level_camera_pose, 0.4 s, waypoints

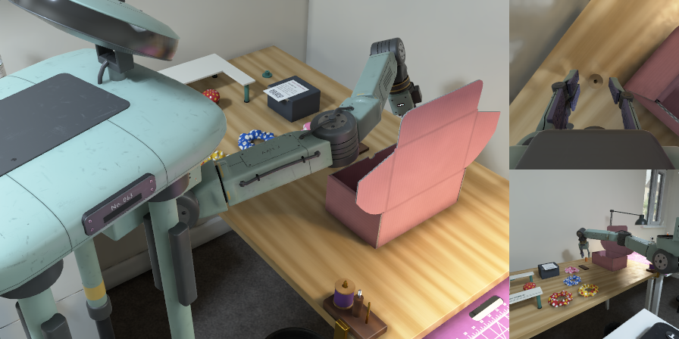R 415 879 1314, 38 92 -10, -25 0 -97, 51. Base. Camera 943, -1 60 80, 100 1 0
R604720579538592490475500403051 B500500500

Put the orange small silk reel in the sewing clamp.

R607728577538592490475500403037
